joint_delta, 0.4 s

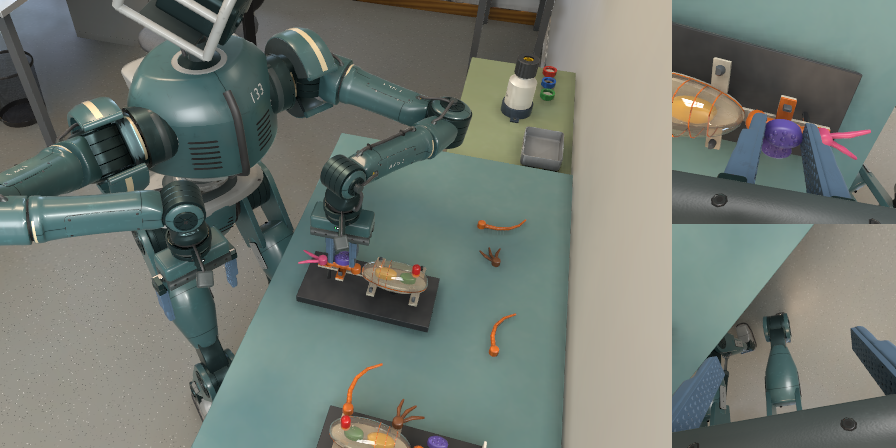R joints 126 55 -115 131 -72 82 -110, 329 -202 168, 0 -1 -100, 0 -100 1, 110. L joints 82 31 -80 117 86 -99 33, 365 76 107, 0 1 -100, -80 -60 0, 31. Torso joints 357. Base. Camera 1000 -435 1014, -56 44 -71, 61 79 1

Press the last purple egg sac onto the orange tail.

R501501501500501501499500 L495488486490484513492489 T499 B500500500
